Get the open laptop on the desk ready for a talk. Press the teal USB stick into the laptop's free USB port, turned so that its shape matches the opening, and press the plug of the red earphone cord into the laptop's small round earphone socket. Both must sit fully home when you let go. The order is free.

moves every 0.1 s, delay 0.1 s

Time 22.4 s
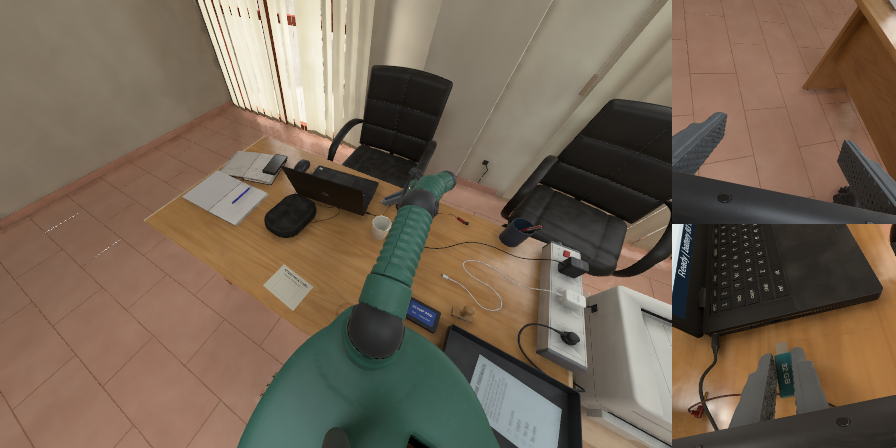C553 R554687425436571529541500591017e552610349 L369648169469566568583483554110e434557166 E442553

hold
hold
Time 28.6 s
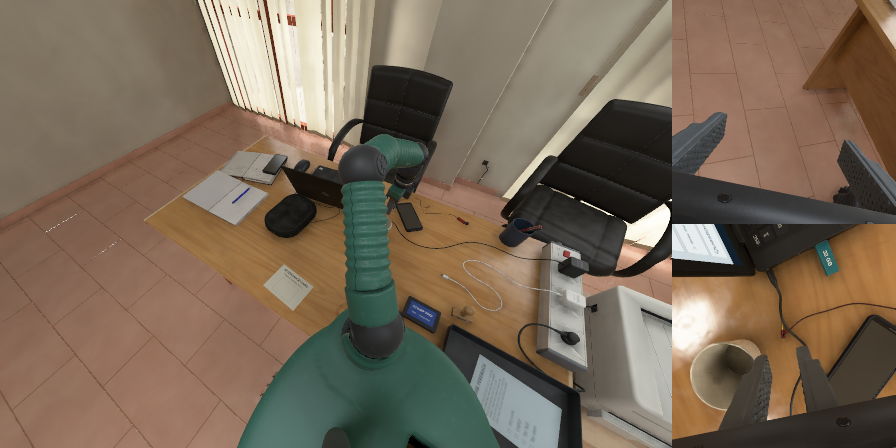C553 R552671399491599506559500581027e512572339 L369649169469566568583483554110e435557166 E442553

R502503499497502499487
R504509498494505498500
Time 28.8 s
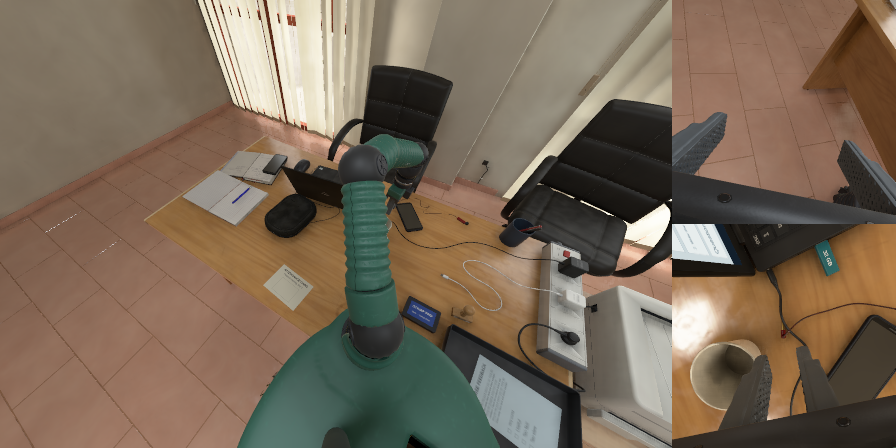C553 R552672399492600505560501580026e512573340 L369649169469566568583483554110e435557166 E442553

R506518497492507498500
R507525496492507499500
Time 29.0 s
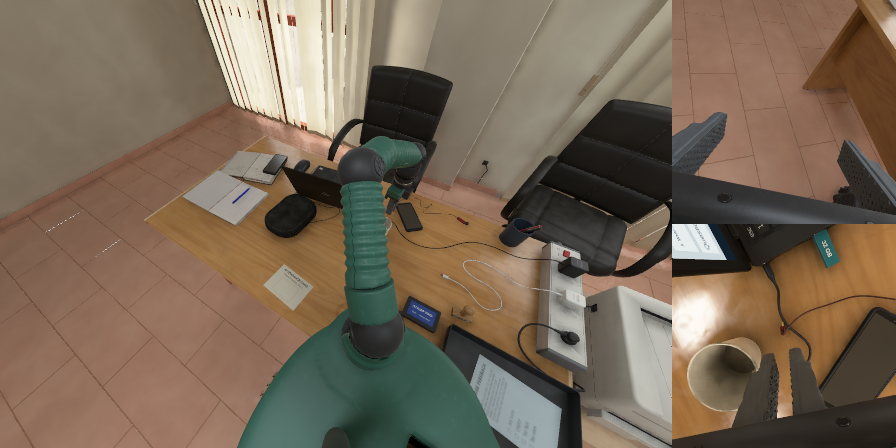C553 R553676398494600499564505577014e512577343 L369649169469566568583483554110e435557166 E442553

R504530497494505499500
R501531497
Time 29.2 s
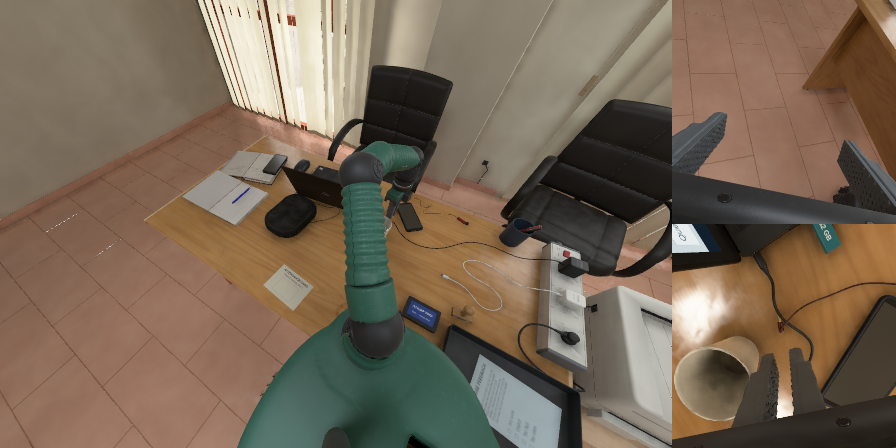C553 R554682397494600494567508574014e512583346 L369649169469566568583483554110e435557166 E442553

R499527497
R500521497500500500500
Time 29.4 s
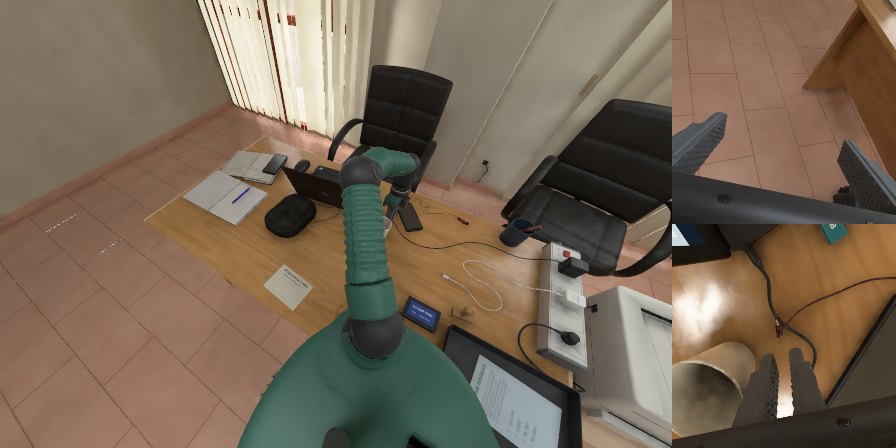C553 R554689397494600493567509573014e513586348 L369649169469566568583483554110e435557166 E442553

R500515498
R500510499
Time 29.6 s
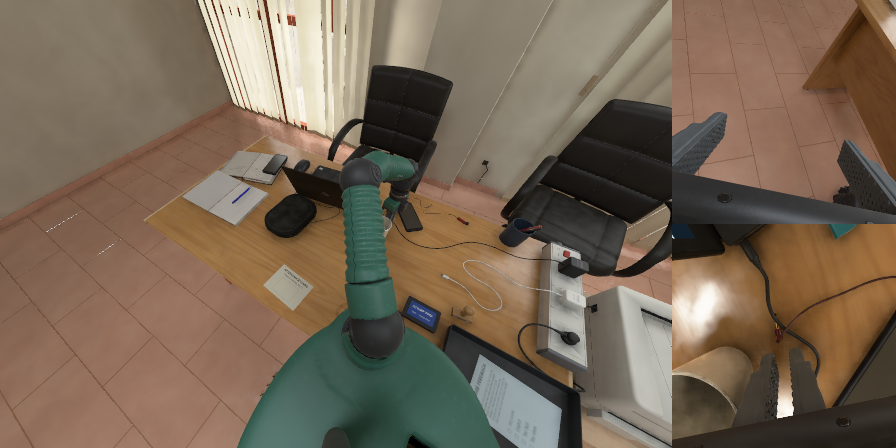C553 R554693397494600493567509573014e513588349 L369649169469566568583483554110e435557166 E442553

R500505500
R500502500
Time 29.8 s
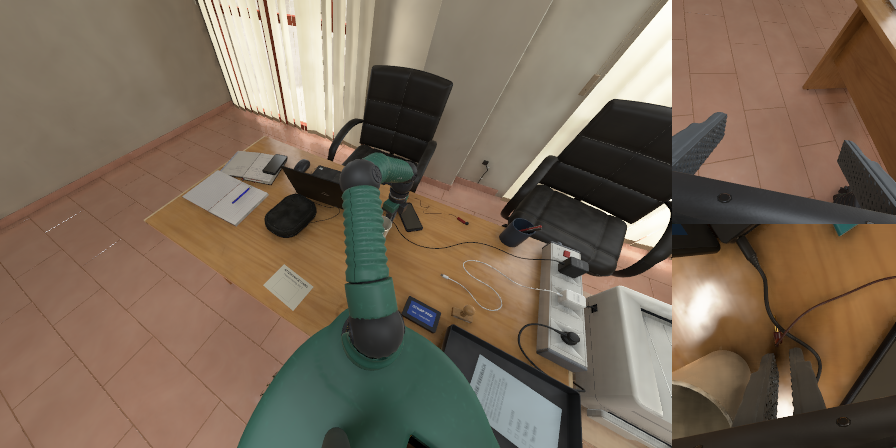C553 R554694397494600493567509573014e513588349 L369649169469566568583483554110e435557166 E442553

R498500501
R496499503
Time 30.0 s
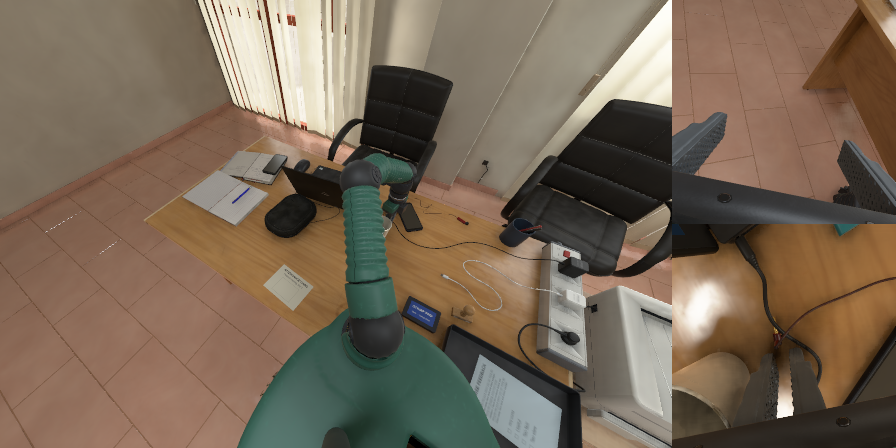C553 R553695397494600493567509573014e513589350 L369649169469566568583483554110e435557166 E442553

R495498504
R495498504
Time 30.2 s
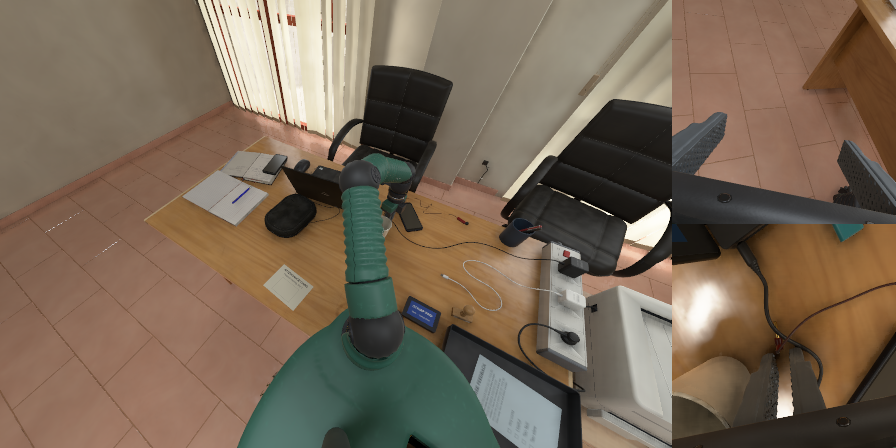C553 R552694398494600493567509573014e512589350 L369649169469566568583483554110e435557166 E442553

R497499503
R498500501
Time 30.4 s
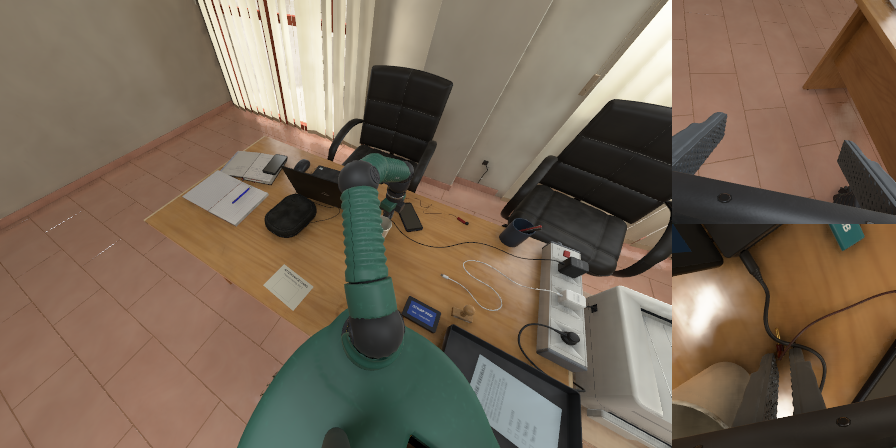C553 R551695399494600493567509573014e512589350 L369649169469566568583483554110e435557166 E442553

hold
hold
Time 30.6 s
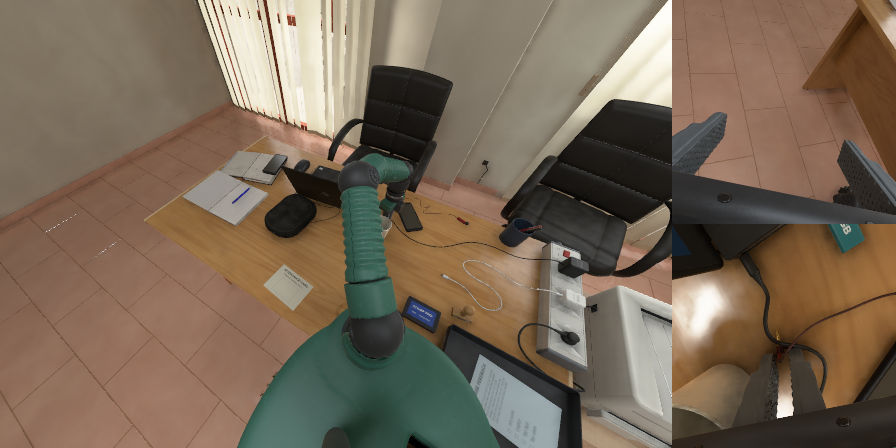C553 R551695399494600493567509573014e512589350 L369649169469566568583483554110e435557166 E442553

R500499500500500500486
hold
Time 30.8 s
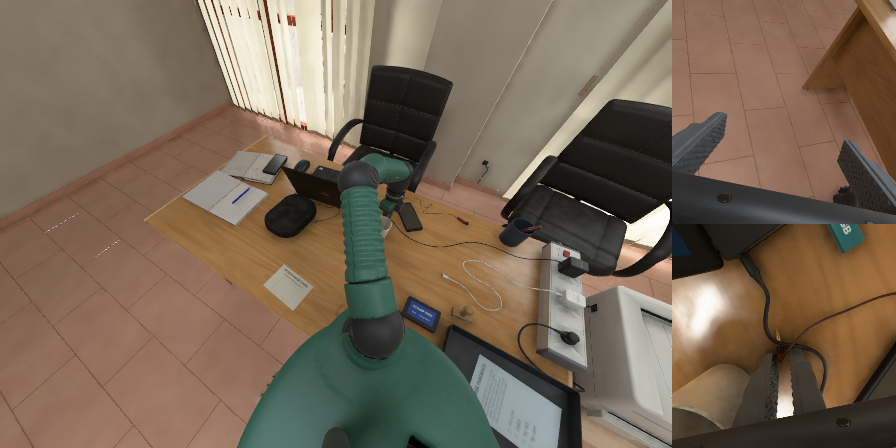C553 R551695399494600493567509573009e512589350 L369649169469566568583483554110e435557166 E442553

R500499500
hold
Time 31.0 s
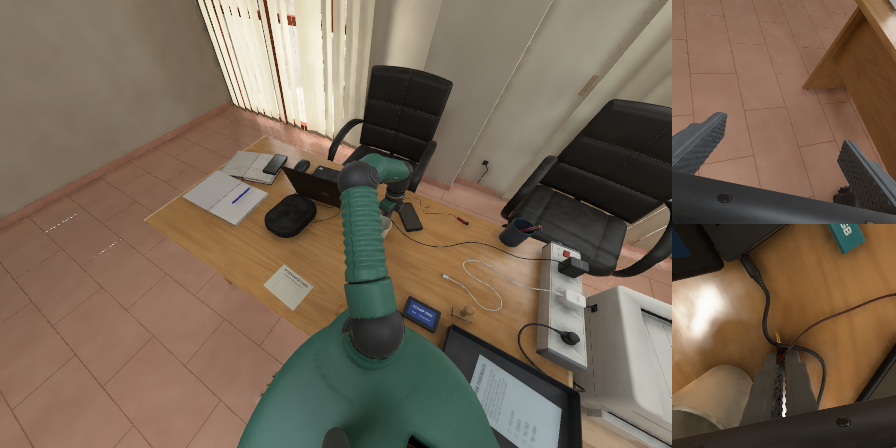C553 R551695399495600493567509573006e512589350 L369649169469566568583483554110e435557166 E442553

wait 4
R501500499
hold
hold
R505499495
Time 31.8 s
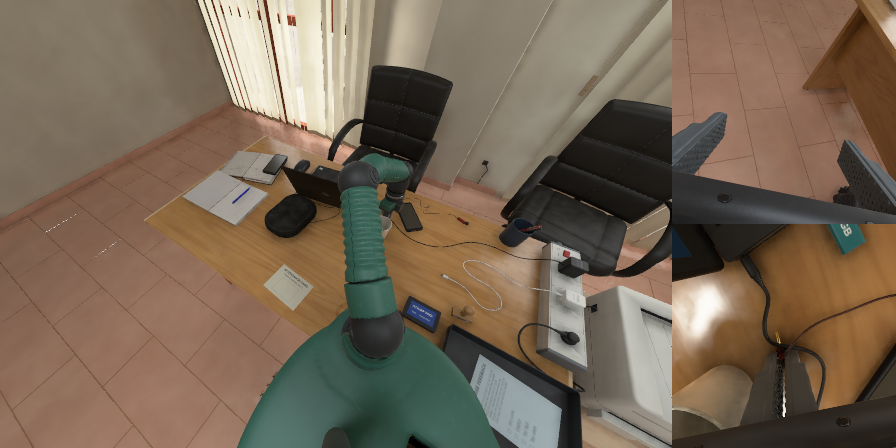C553 R551695399494600493567509573006e512589350 L369649169469566568583483554110e435557166 E442553

R508497492
R510493491
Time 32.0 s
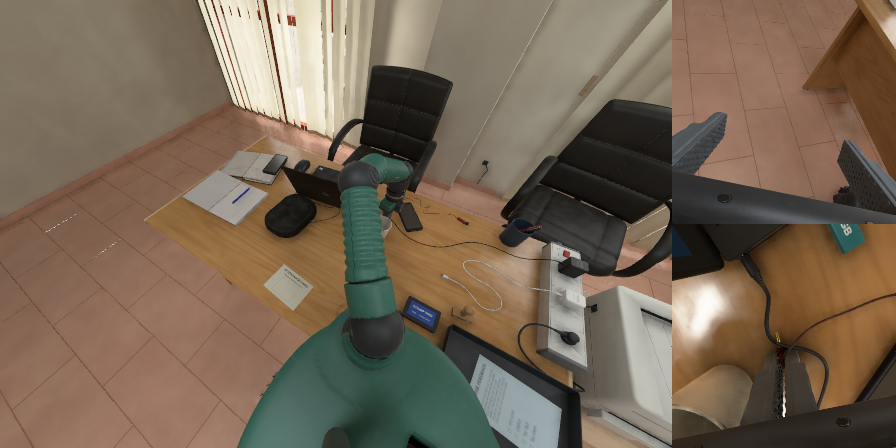C553 R552695398494600493567509573006e513588349 L369649169469566568583483554110e435557166 E442553

R508488493
R504482500500498500500
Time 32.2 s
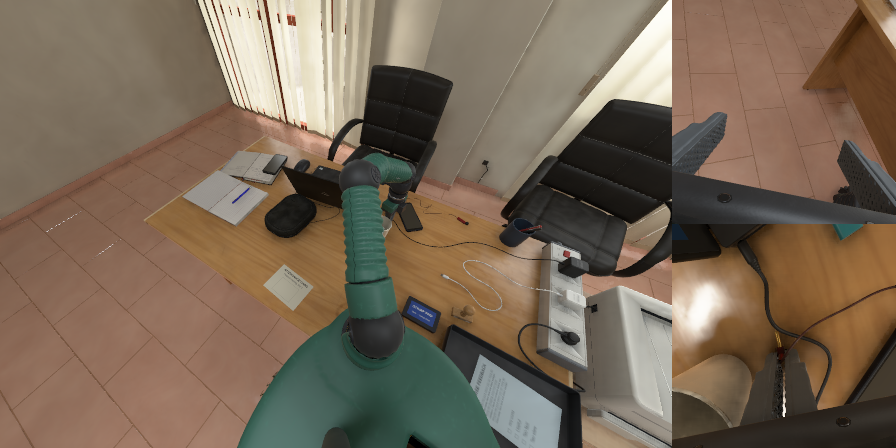C553 R554693396494600493567509573006e513587349 L369649169469566568583483554110e435557166 E442553

R500479510500496499500
R496486523502492498500
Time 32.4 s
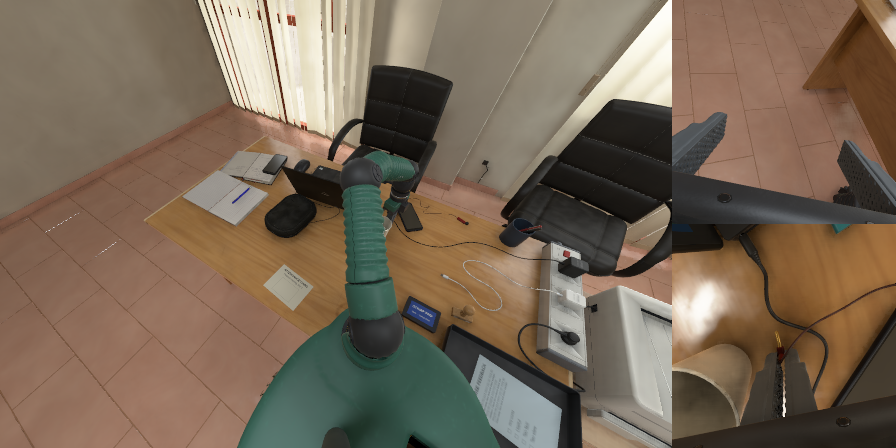C553 R554689397495600494566508575006e513586348 L369649169469566568583483554110e435557166 E442553

R494494534503487498500
R493499537503486498500
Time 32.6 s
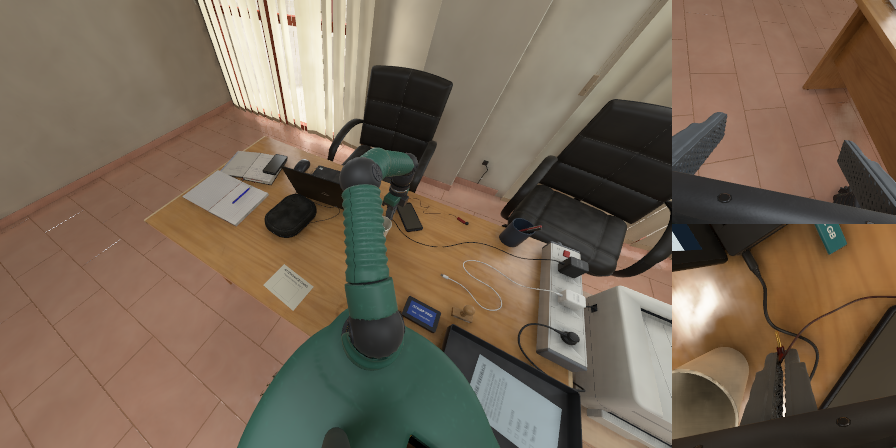C553 R553687403497600494560506579006e513589350 L369649169469566568583483554110e435557166 E442553

R493502534504487498500
R492507527504489499500
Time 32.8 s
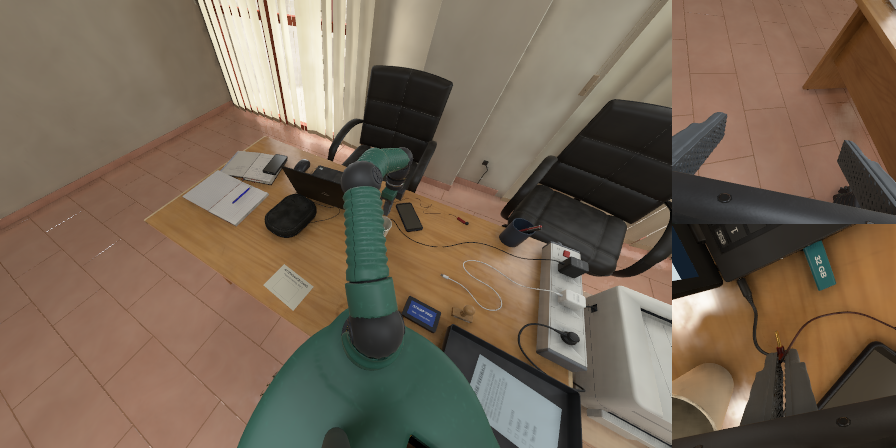C553 R552687411499600496552504585006e514593351 L369649169469566568583483554110e435557166 E442553

R491510519503492499500
R492511511502494499500
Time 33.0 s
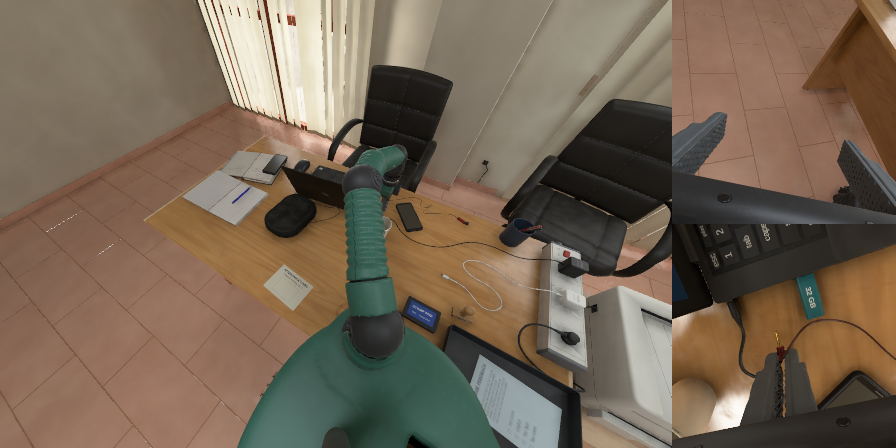C553 R550689416500600498545502589006e515596353 L369649169469566568583483554110e435557166 E442553

R493509506502496500500
R496504502
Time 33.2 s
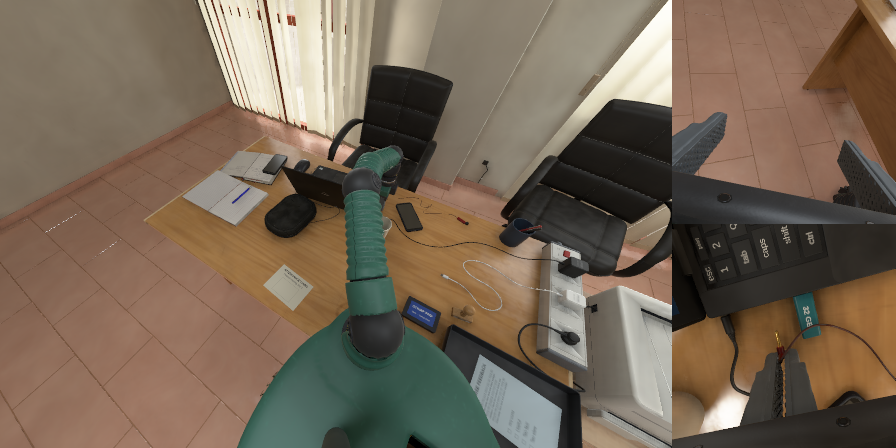C553 R548692418501600499542501591006e514598353 L369649169469566568583483554110e435557166 E442553

L501499499
hold
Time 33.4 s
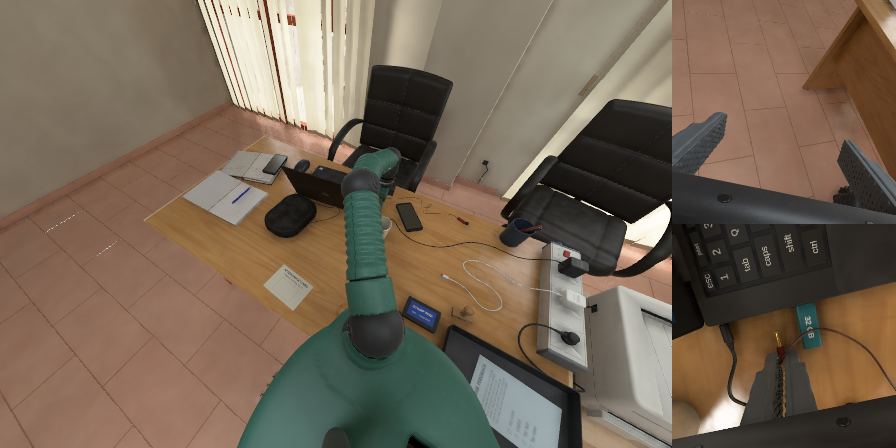C553 R547693419500600500541500591006e514598353 L369649169469566568583483554110e435557166 E442553

hold
R497499500
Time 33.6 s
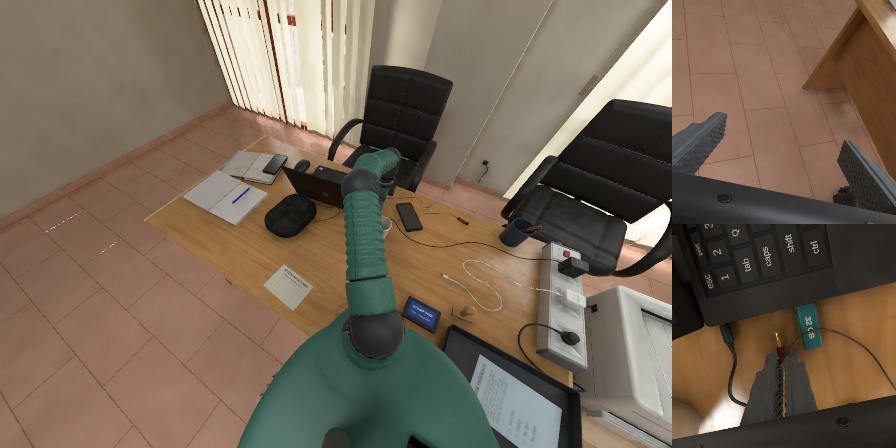C553 R547693419500600500541500591006e514597353 L369649169469566568583483554110e435557166 E442553

R494500502
R494500502
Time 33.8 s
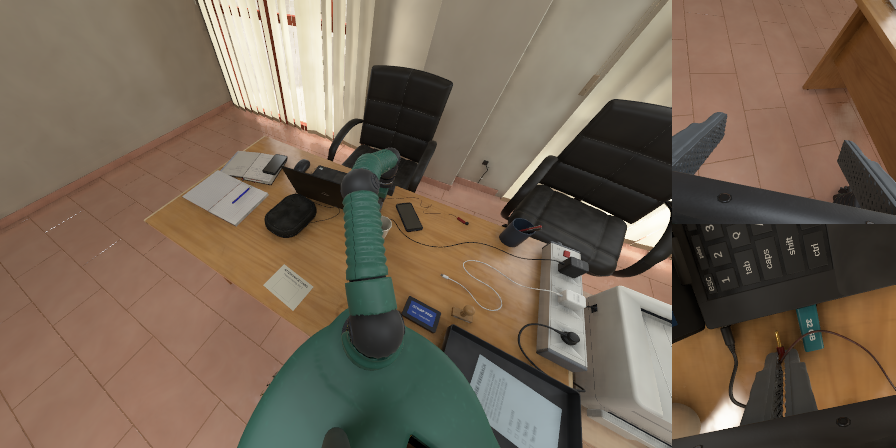C553 R546693419500600500541500591006e513598353 L369649169469566568583483554110e435557166 E442553

R495500502
R495499502
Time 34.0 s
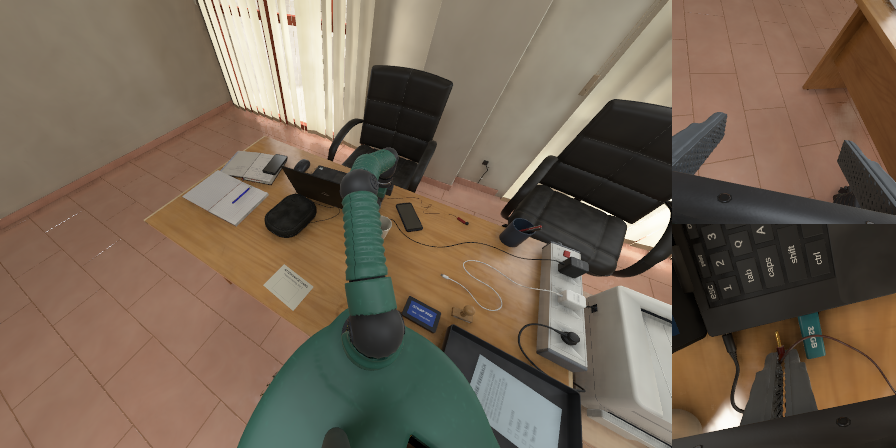C553 R545693420500600500541500591006e513598353 L369649169469566568583483554110e435557166 E442553

R495499501
R496498501
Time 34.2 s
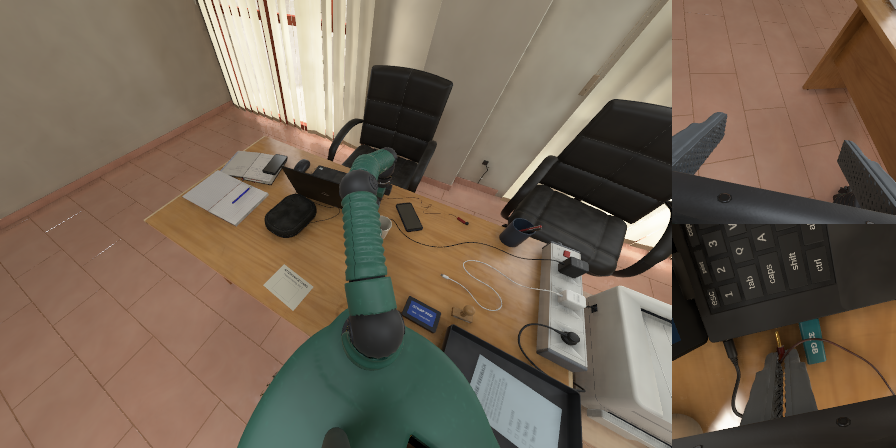C553 R544694420500600500541500591006e513599353 L369649169469566568583483554110e435557166 E442553

R496498501
hold
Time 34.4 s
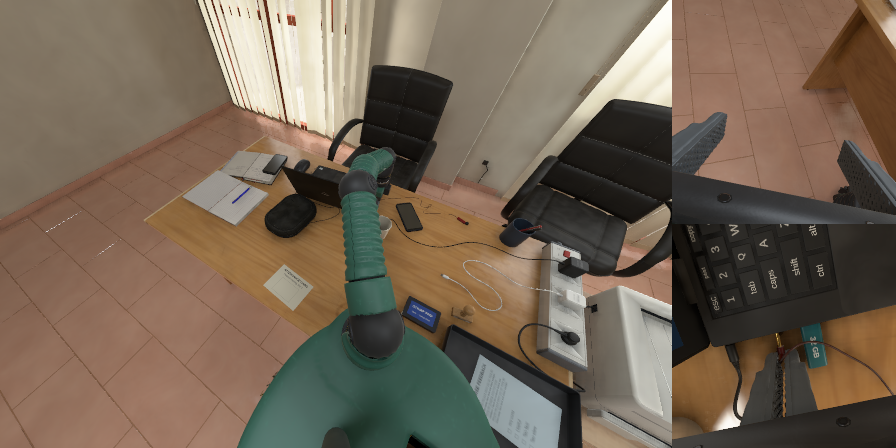C553 R543693421501600500541500591006e512599354 L369649169469566568583483554110e435557166 E442553

hold
hold
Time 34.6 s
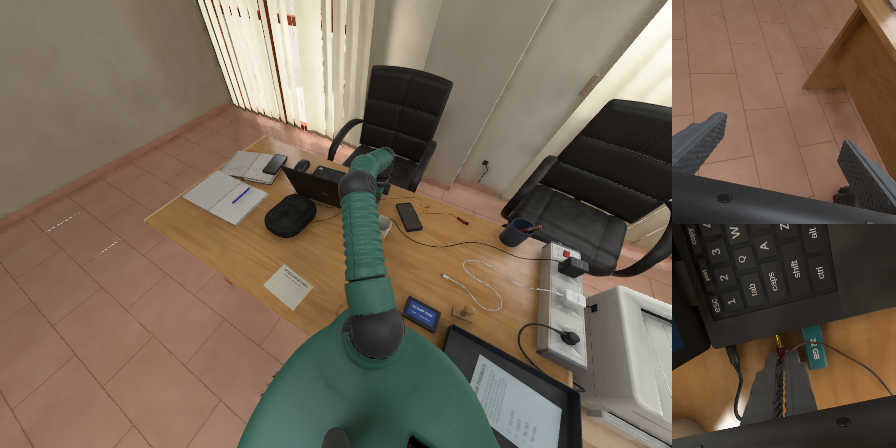C553 R543693421501600500541500591006e512599354 L369649169469566568583483554110e435557166 E442553

hold
R498499500
R496499501
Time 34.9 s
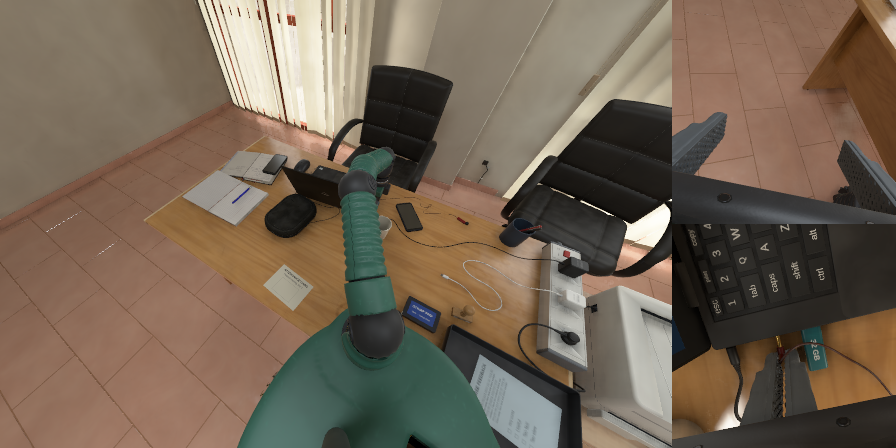C553 R542693421500600500541500591006e512599354 L369649169469566568583483554110e435557166 E442553

R495500502
R494500502
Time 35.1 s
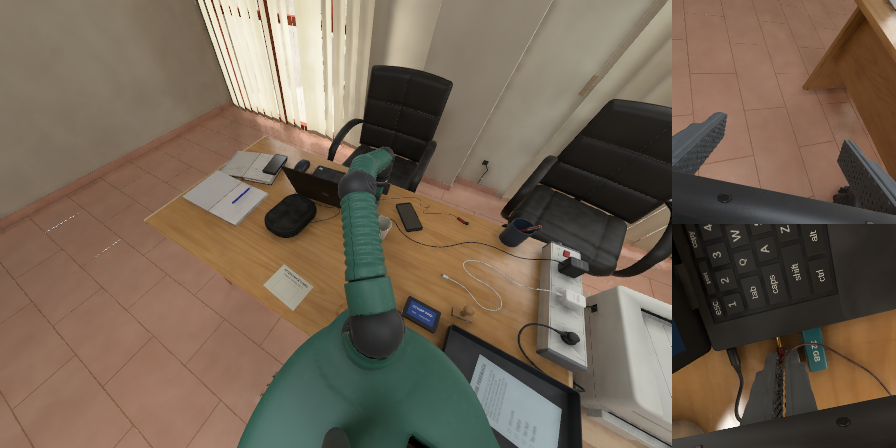C553 R542693421501600500541500591006e512599354 L369649169469566568583483554110e435557166 E442553

R494500502
R493500502
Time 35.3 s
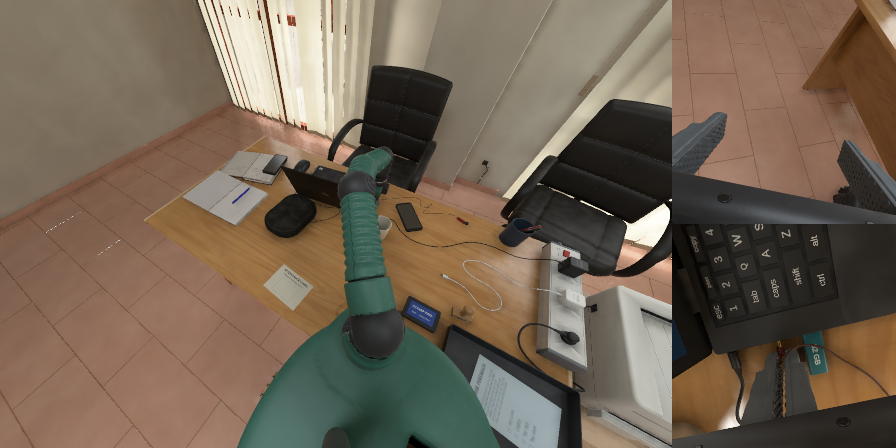C553 R541693422501600500541500591006e511600354 L369649169469566568583483554110e435557166 E442553

R492500503
R492500503
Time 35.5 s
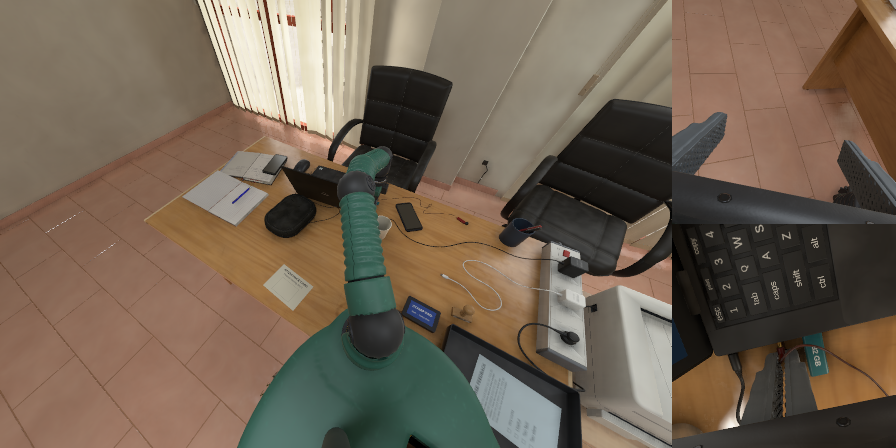C553 R540693422501600499541500591006e511600354 L369649169469566568583483554110e434557166 E442553

R492500503
R493500502
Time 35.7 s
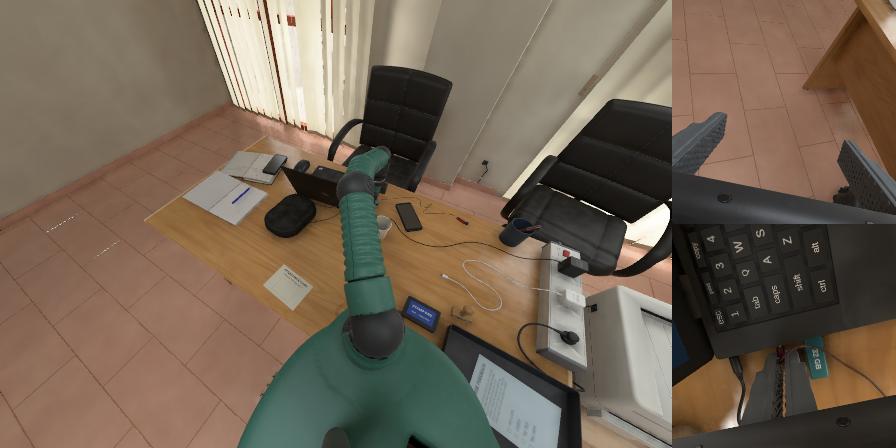C553 R540693422501600499541500591006e511600354 L369649169469566568583483554110e434557166 E442553

hold
hold
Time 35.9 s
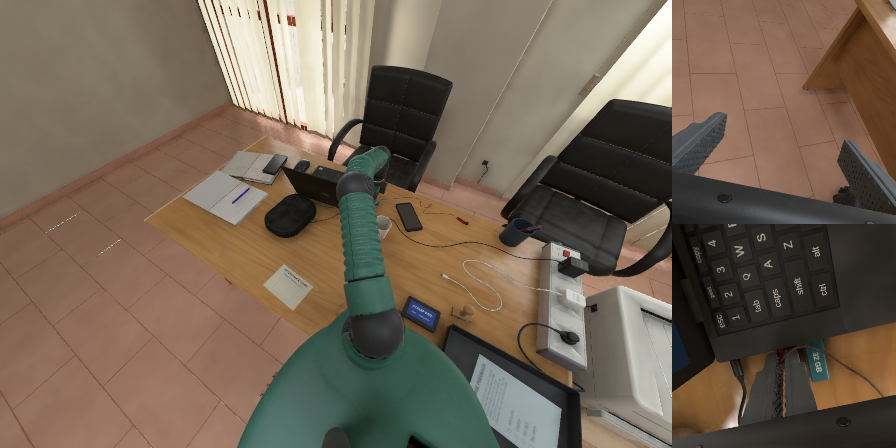C553 R539693422502600499541500591006e511600354 L369648169469566568583483554110e434557166 E442553

R496500501
R498500500
R500500499
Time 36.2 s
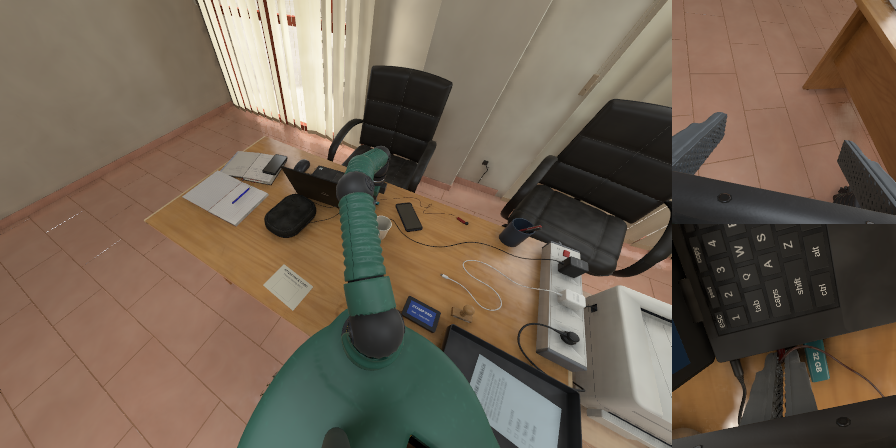C553 R539693422501600499541500591006e511600354 L369649169469566568583483554110e434557166 E442553

R502499498e498501500
Re497502500
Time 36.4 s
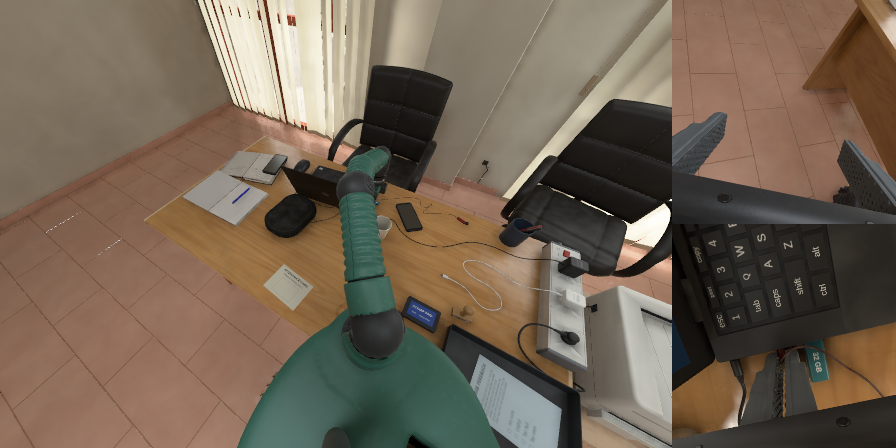C553 R540693422501600500541500591006e511600354 L369649169469566568583483554110e435557166 E442553

hold
hold
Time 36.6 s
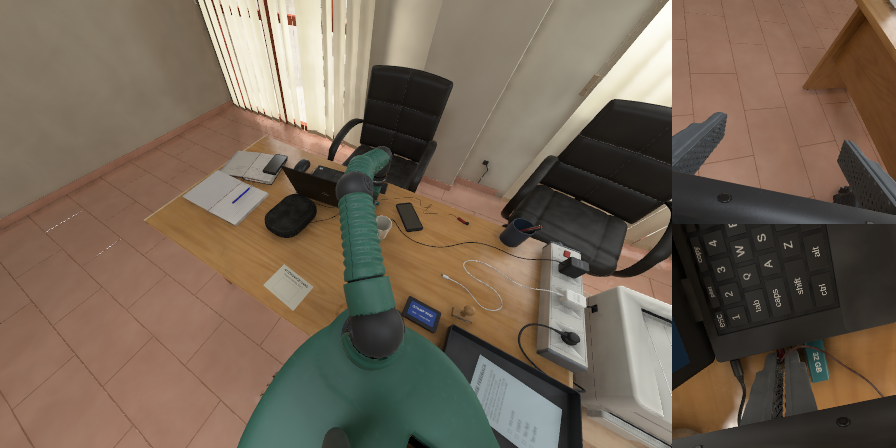C553 R540693422500600500541500591006e511600354 L369649169469566568583483554110e435557166 E442553

R502499498500500500510
hold
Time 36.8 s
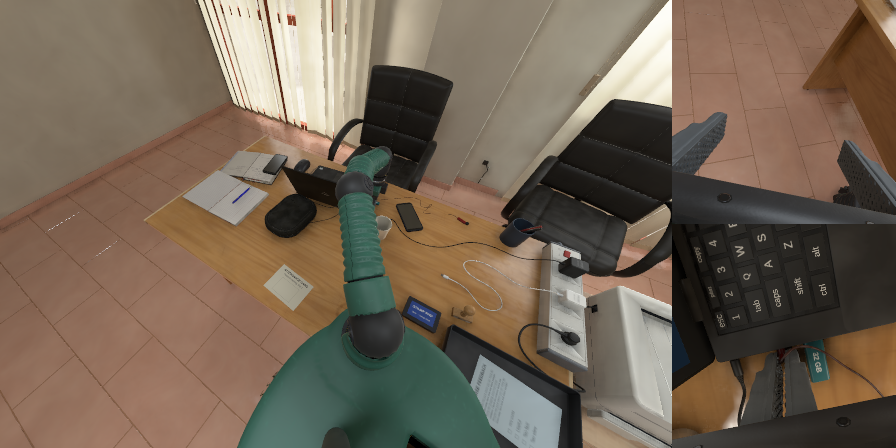C553 R540693422500600500541500591008e511600354 L369649169469566568583483554110e435557166 E442553

hold
hold
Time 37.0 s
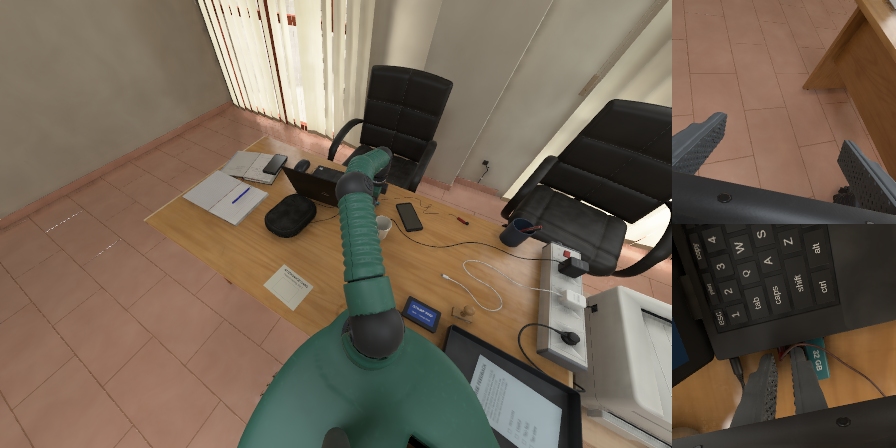C553 R540693422500600500541500591016e511600354 L369649169469566568583483554110e435557166 E442553

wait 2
R510493495501499502500
R518486492502499505500
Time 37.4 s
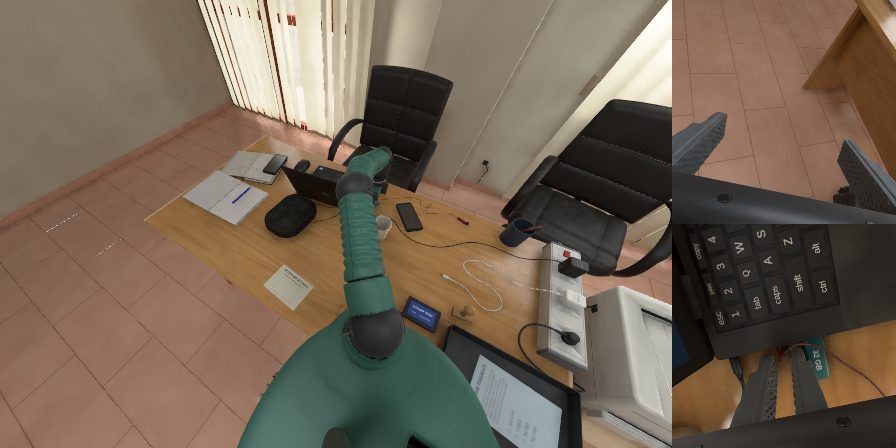C553 R541693421500600500541500591016e512599353 L369649169469566568583483554110e435557166 E442553

R518478492505500511500
R513475493508500517500
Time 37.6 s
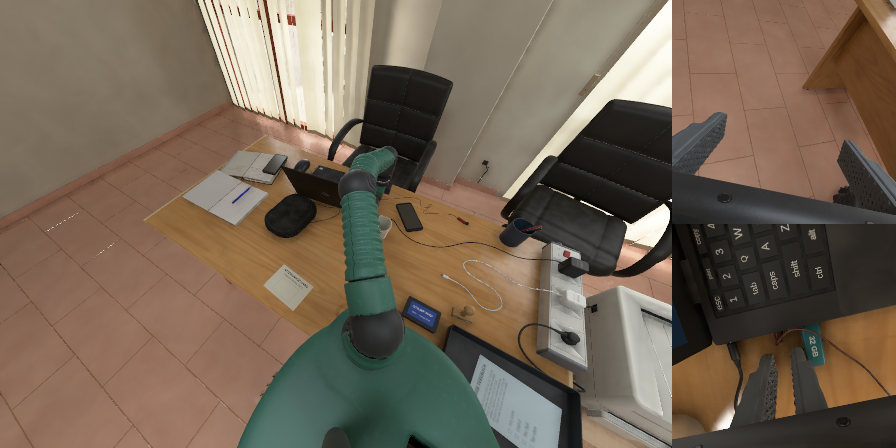C553 R545690420495600502540500592016e516594352 L369649169469566568583483554110e435557166 E442553

R511478494509500521500
R509483495509500523500
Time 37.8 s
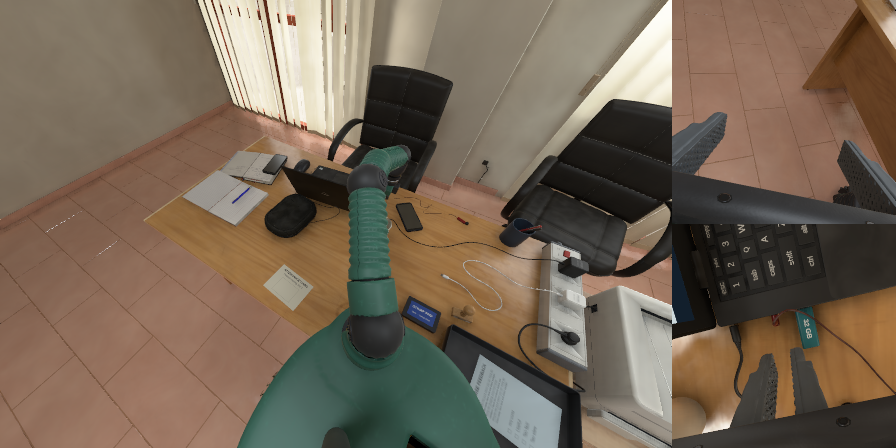C553 R547685419482598509540500591016e523590350 L369649169469566568583483554110e435557166 E442553

R508487497509500522500
R507490497509500520500
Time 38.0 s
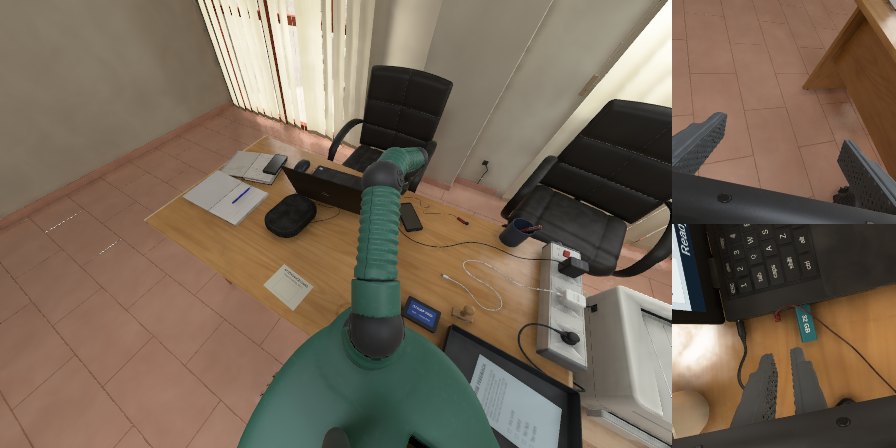C553 R549682418466593515541500591016e532589349 L369649169469566568583483554110e435557166 E442553

R506492497508500518500
R505494497507500516500
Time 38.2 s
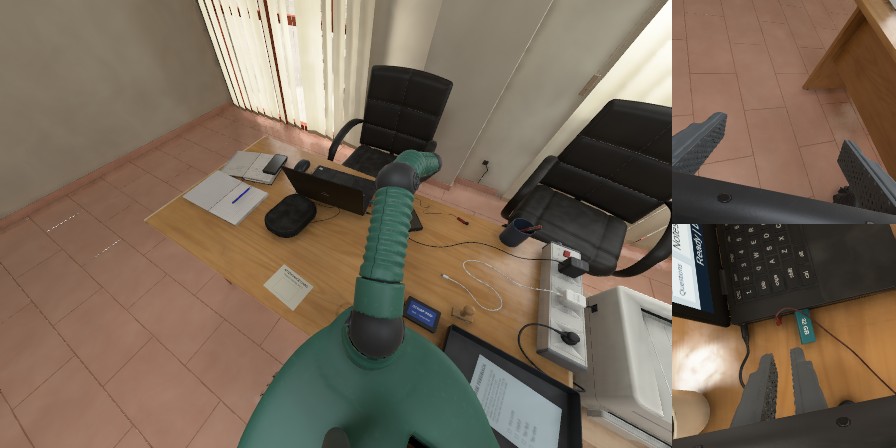C553 R550680417453586521540500591016e539590348 L369648169469566568583483554110e435557166 E442553

R504495497506500513500
R503495498505500509500
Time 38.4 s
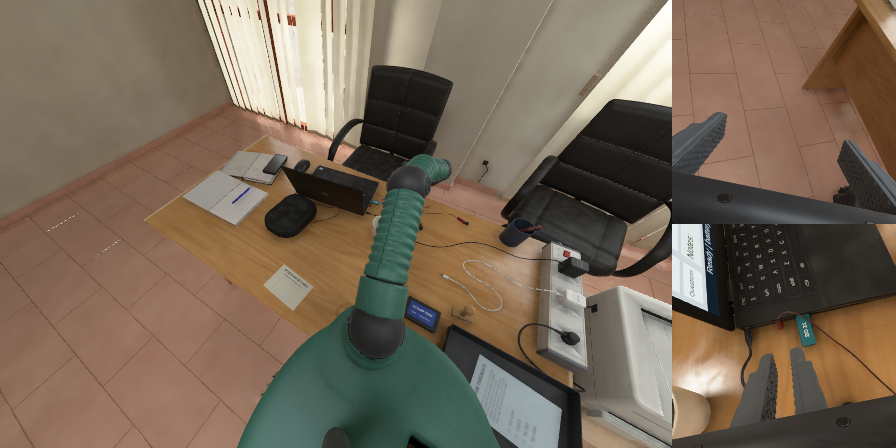C553 R551679417444579525540500591016e544592347 L369648169469566568583483554110e434557166 E442553

R502496498503500505500
hold
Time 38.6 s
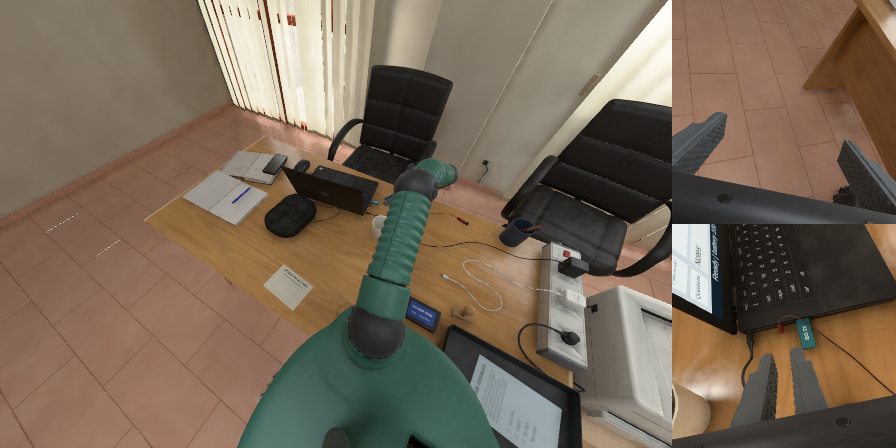C553 R552679417440575527540499591016e546592346 L369648169469566568583483554110e434557166 E442553

R499499499500500501500
hold
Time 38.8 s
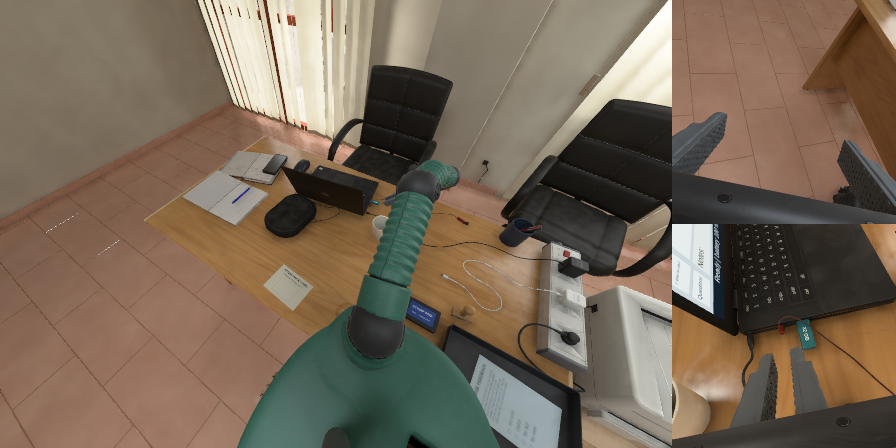C553 R552679417439575527540499591016e546593346 L369648169469566568583483554110e434557166 E442553

hold
hold
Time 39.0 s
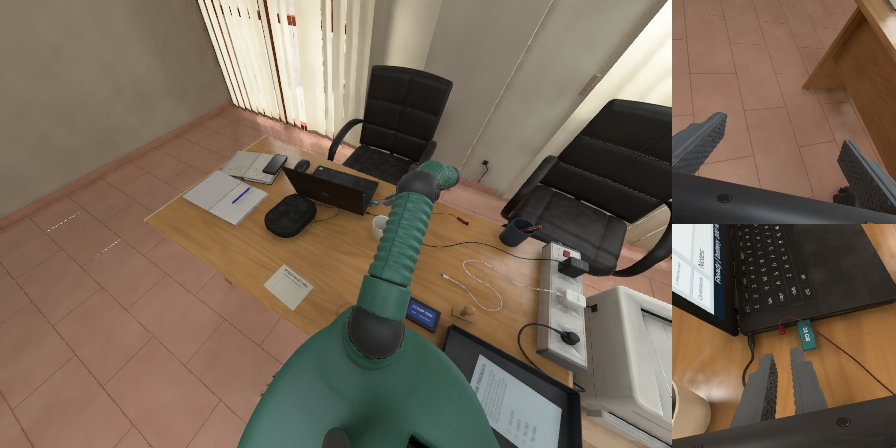C553 R552679417439574527540500591016e546593346 L369648169469566568583483554110e435557166 E442553

hold
hold
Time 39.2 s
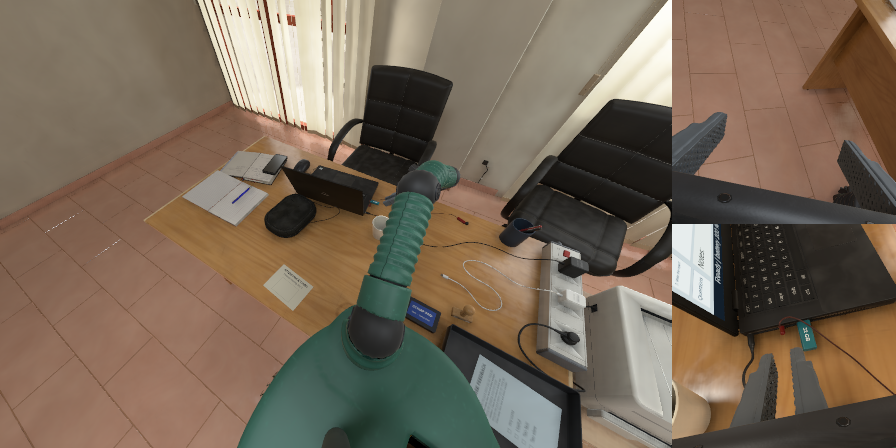C553 R552679417439574527540500591016e546593346 L369648169469566568583483554110e435557166 E442553

hold
hold
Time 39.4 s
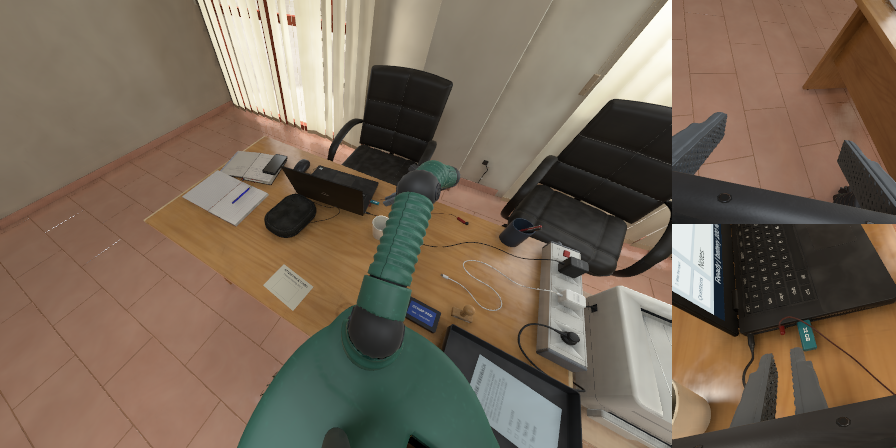C553 R552679417439574527540500591016e546593346 L369648169469566568583483554110e435557166 E442553

hold
hold
